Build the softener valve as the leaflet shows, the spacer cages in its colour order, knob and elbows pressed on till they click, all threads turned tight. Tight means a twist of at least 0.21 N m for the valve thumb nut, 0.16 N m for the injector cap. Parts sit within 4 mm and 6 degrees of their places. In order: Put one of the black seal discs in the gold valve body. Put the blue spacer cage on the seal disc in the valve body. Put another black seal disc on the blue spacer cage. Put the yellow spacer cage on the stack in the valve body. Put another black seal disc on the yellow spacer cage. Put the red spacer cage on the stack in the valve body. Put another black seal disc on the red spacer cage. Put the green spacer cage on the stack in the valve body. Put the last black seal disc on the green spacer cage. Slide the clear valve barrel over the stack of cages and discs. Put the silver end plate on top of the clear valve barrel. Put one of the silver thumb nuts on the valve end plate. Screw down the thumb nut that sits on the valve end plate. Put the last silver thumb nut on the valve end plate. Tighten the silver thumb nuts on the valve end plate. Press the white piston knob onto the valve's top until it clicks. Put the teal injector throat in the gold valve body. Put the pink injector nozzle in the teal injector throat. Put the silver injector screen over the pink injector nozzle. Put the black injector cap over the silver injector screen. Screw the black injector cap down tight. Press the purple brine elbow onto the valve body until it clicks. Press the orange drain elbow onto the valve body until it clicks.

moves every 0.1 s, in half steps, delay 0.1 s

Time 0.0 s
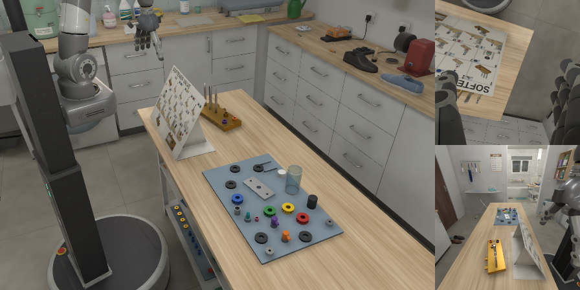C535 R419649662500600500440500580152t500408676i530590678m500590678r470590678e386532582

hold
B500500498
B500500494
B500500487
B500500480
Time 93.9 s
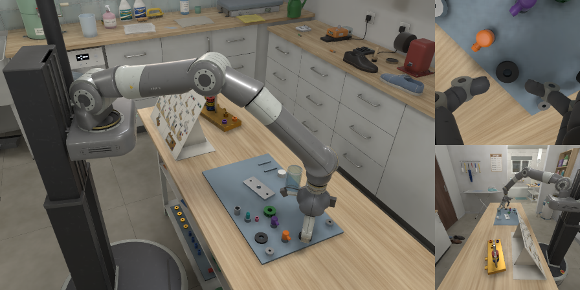C535 R571723450500600501532500595052t500461661i530622659m500536663r470622659e493600477

hold
R499522502
R501544503
R499550502
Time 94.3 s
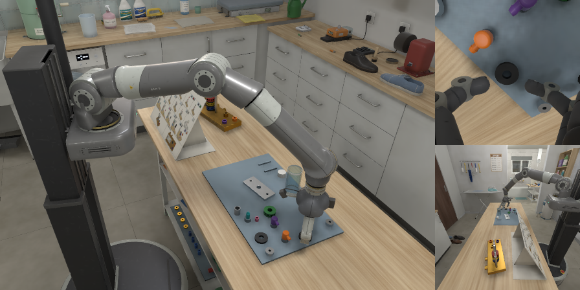C535 R571728450500600500532500595052t500461661i530622659m500536663r470622659e494603477

R500536500
R500518500
R500506500
hold
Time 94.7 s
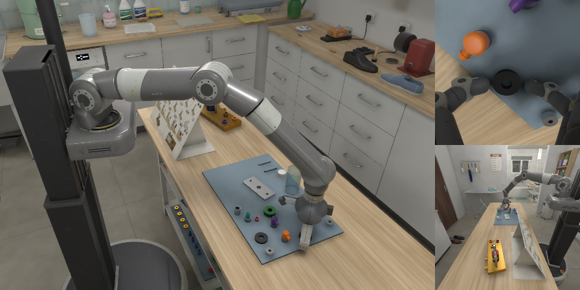C535 R571732450500600500532500595051t500462660i530622659m500536663r470622659e494606476

Rt500504498i500503497m500496498r500502498
Rt500505498m500495498
Rm500495498
Ri500503497m500497499
Rm500494499
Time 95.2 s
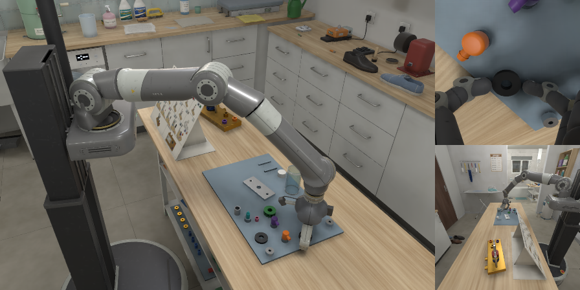C535 R571733450500600500532500595043t500466658i530622660m500532661r470621660e494607476

Rt500501500
Rt500506500m500495500
Rm500495500
Rt500504499i500503497m500495498
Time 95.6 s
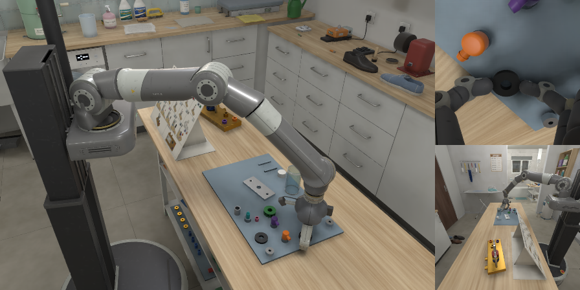C535 R571733450500600500532500595036t500468658i530621660m500528660r470621660e494607476

Rt500508496i500500499m500484493r500499500
Rt500513493i500496503m500477487r500496503
Rt500512494i500495504m500480490r500494505
Rt500514494i500496503m500479490r500496503
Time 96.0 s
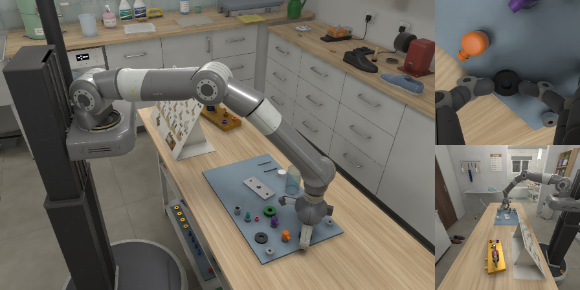C535 R571733450500600501532499595034t500469658i530616664m500526660r470616664e494606476

Rt500515493i500497502m500478489r500497502
Ri500497502m500477489r500496503
R499500497497500501500i500497502r500495504
R497496497t500516492m500476488r500494504
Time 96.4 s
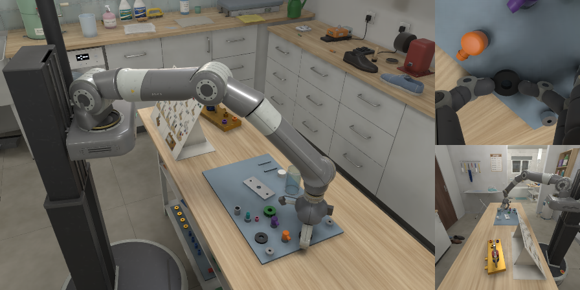C535 R571732451501600501532498595033t500469659i530612667m500526660r470614666e494606476

R499490497i500498502m500475487r500496502
R499484497
R499474502t500517491m500474486r500495503
R501468503t500518491i500499500r500492505
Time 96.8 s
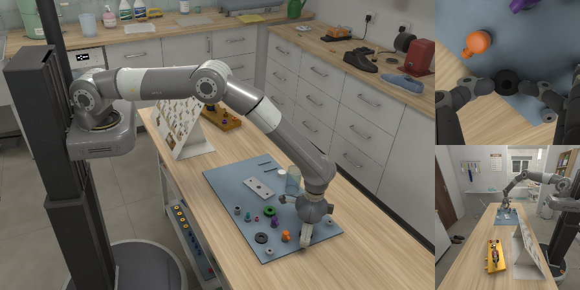C535 R571730450500600501532499595031t500470658i530609670m500524659r470608669e494603476

R502478501
Rt500519491i500497502m500474487
R500500500t500519490i500494503
hold
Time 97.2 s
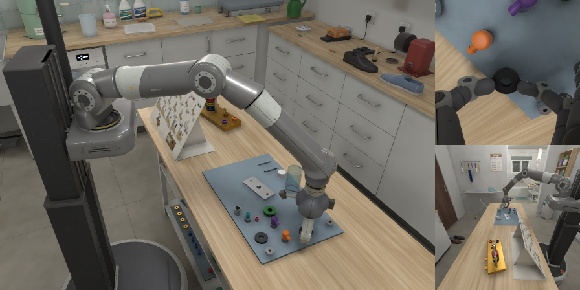C535 R571726450500600500532500595031t500470659i530607671m500525660r470601674e493601477

R499494502
R498468506i500495502m500474485r500499500
R495436513i500495503
R489410532500502500500i500494502r500499500
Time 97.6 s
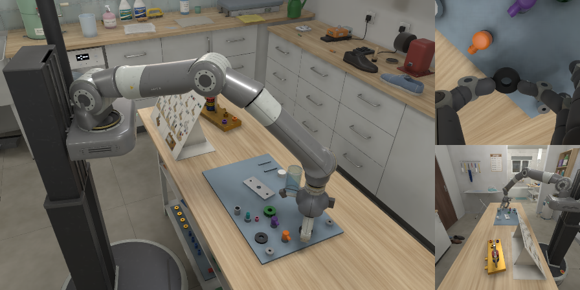C535 R571721451500600500532500595031t500470659i530600674m500525660r470600674e492595478

R480402554499504502500i500496502r500497501
R474408574499506502500e471410555
R468420588501506503500r500496501e467416560
R462432597501508503500e464426561
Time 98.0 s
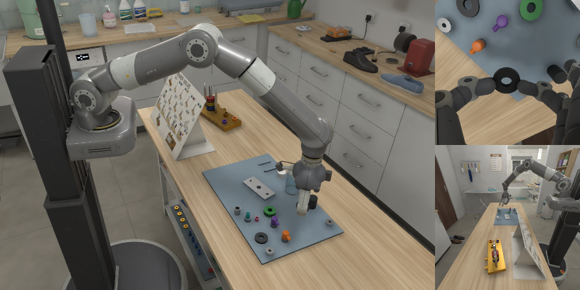C535 R566701464501600500535500594031t500470659i530595676m500525661r470597675e485575488

R461442601501508503500
R460450607501508503500
R460456611499510502500
R460462613499510502500
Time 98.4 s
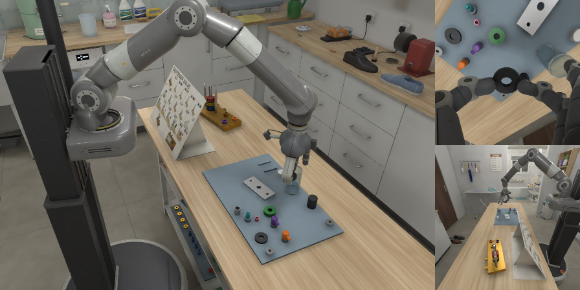C535 R557689486501600500541500591031t500470659i530595676m500525661r470594676e476561502

R457466614501510503500
R457470614501510503500
R457474614501510503500
R457478614501510503500
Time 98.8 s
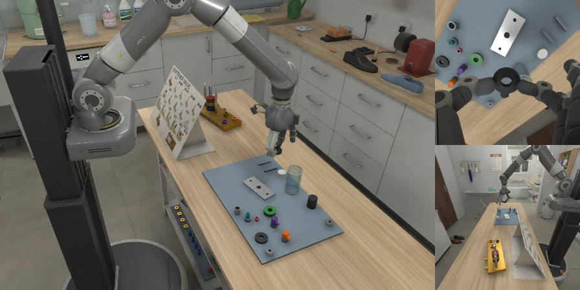C535 R547681512500600500549500587031t500470659i530595676m500525661r470595676e466553513

R457480614499510502500
R457480614499510502500
R456484616501510503500
R456488616502510501500e470492551
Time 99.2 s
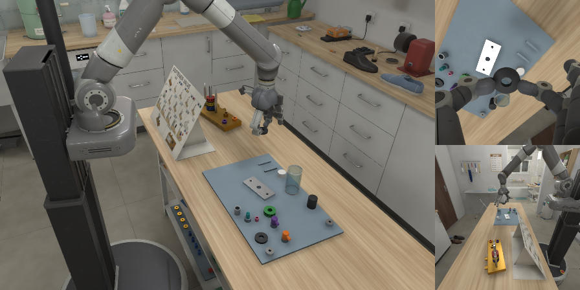C535 R538677537500600499556501583031t500470659i530595676m500525661r470595676e459549524

R457490614502510501500
R456492616500510500500
R456496616500510500500
R457500614501510503500
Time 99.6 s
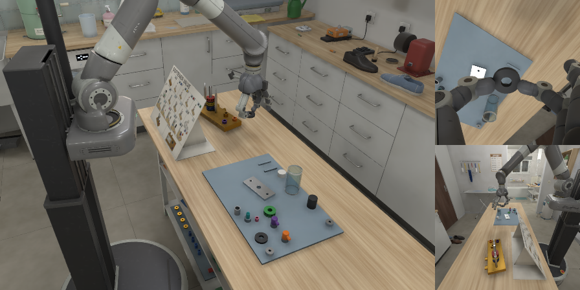C535 R528675563500600499562501578031t500470659i530595676m500525661r470595676e453548535

R457502614501510503500
R458506617502510501500
R456508616500510500500
R457510614500508500500
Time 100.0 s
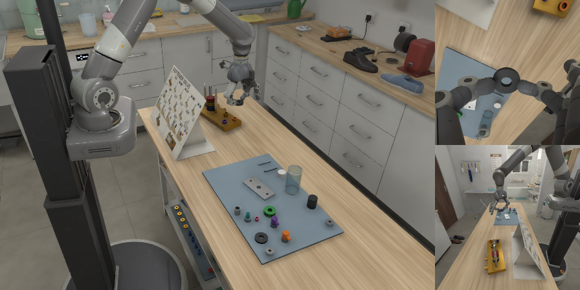C535 R518676588499600500568501573031t500470659i530595676m500525661r470595676e449552546

R457514614502508501500
R457516614502510501500e481534561
R457518614501510498500e480538565
R456518616501508498500
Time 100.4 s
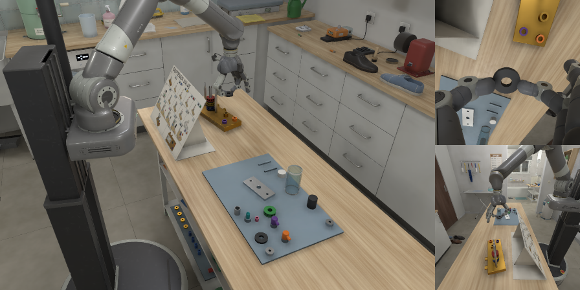C535 R508679614498600500574502568031t500470659i530595676m500525661r470595676e446560560

R457520614503506499500
R458520612502506501500
R458522612502508501500
R458524612503506499500
